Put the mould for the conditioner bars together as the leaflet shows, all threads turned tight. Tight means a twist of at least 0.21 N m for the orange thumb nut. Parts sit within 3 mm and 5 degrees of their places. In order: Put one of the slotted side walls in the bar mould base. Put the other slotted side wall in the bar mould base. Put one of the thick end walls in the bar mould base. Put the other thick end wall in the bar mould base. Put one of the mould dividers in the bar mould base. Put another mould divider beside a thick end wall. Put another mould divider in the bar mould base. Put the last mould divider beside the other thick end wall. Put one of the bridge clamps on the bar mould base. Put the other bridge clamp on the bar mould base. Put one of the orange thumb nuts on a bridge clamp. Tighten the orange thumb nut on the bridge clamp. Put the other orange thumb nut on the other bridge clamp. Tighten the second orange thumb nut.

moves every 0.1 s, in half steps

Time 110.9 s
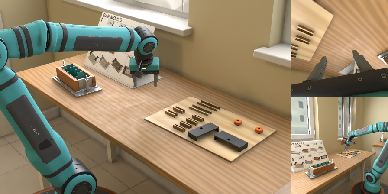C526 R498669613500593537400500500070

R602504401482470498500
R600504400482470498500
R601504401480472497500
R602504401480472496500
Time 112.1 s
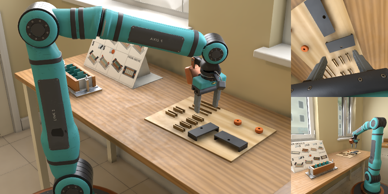C526 R552671562495599509414501449070

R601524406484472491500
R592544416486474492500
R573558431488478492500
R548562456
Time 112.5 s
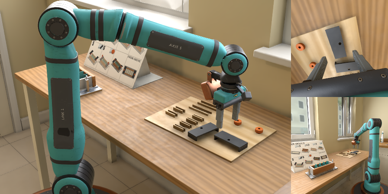C526 R567679548499600503423501437070

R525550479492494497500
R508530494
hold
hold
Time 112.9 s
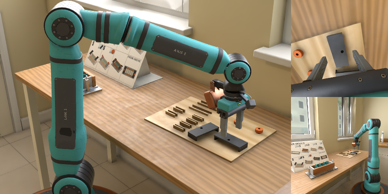C526 R569685546500600500423500436070

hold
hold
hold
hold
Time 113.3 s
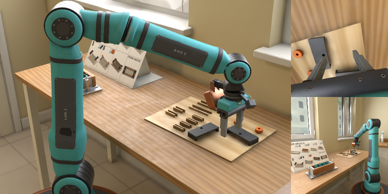C526 R569685546500600500423500436070

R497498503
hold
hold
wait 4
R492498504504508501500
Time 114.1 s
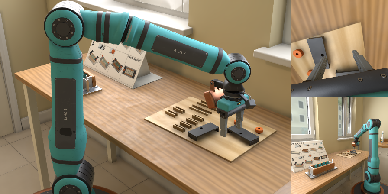C526 R569685547500600500423500436070

R486498507506516502500
R480496512509530505500
R475496516511540509500
R472496519514546508500
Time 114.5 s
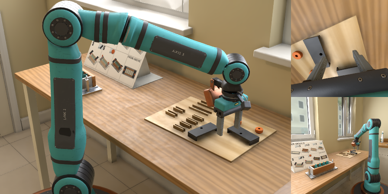C526 R567685548497600505415500448070

R470498519516550508500
R469498520517550506500
R469496522517550505500
R472496522518550504500
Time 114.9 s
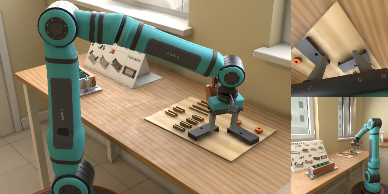C526 R562685552496599516403500476070

R472496520518550502500
R472498520518550501500
R474496520518550500500
R474496520518550498500
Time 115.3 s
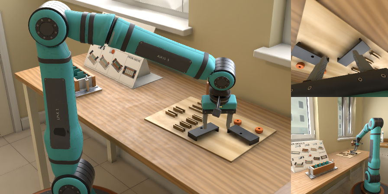C526 R557685555502596527400500507070

R475496520518550497500
R474496518518550495500
R475494518517550492500
R476496516516550491500
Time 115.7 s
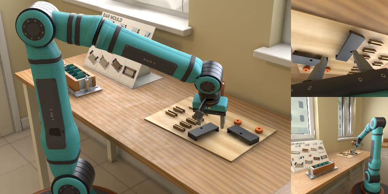C526 R553684559513593534407500537070

R476496516516550492500
R478496515515550490500
R479496515515550489500
R478496513512550486500
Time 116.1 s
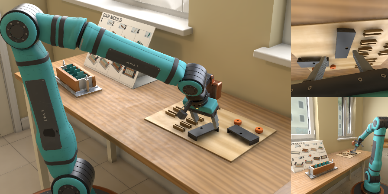C526 R550684561529588536422500563070

R479498512513546487500
R481498509509538489500
R488500508507528493500
R492500504504516495500
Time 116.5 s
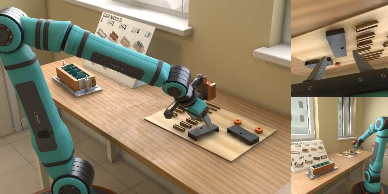C526 R547684563543584533440500580070

R497500500
hold
hold
hold
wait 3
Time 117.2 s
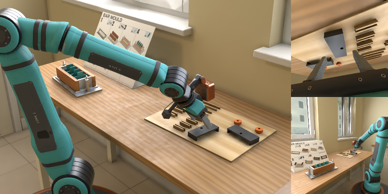C526 R546684563545583532443500582070

R505516503
R510536507
R515550510
R513548509
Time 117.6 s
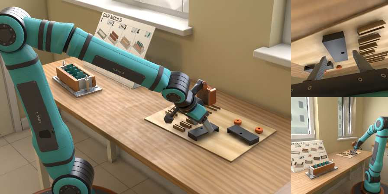C526 R548691565545583532443500582070

R508530506
R503514502
hold
R497498500500500500460
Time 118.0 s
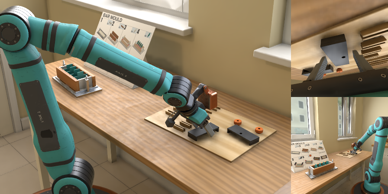C526 R549694565545583532443500582066

R498498499500500500460
R498498499500500500460
R498498499500500500490
R498498499500500500490
R497498500498500499490
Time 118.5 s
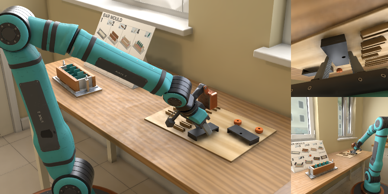C526 R549694565545583532442500582045

hold
hold
R500498500500500500500
hold
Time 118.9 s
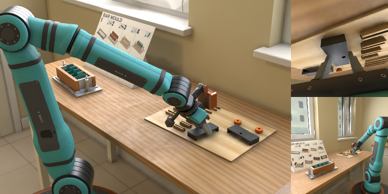C526 R549694565545583532442500582045

hold
R498498499
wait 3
R498470499
R496438502
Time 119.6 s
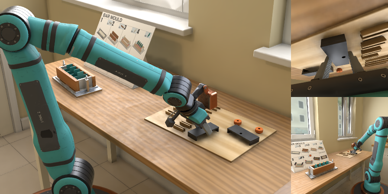C526 R549693565545583532443500582045

R488408511
R474398523
R451408546
R429426567
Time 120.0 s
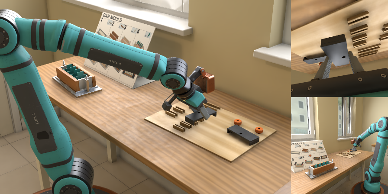C526 R546677569545583531443500582045

R413450583
R406470590
R403484594502500501500
R402492592
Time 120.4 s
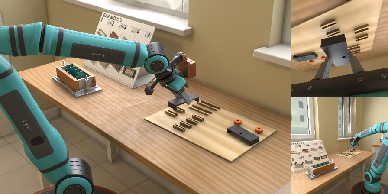C526 R530671584546584531443501582045

R404496589
R409498586
R415498582
R419498580501498503500
